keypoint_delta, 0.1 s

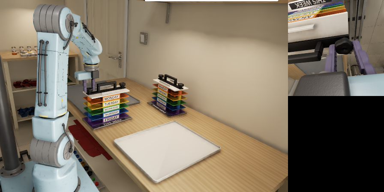R -233 356 1001, 0 100 0, -75 0 -66, 31. Base. Camera 546, 2 36 93, 100 -6 0

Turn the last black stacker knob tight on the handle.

R504500494482500471518500526 B500500500
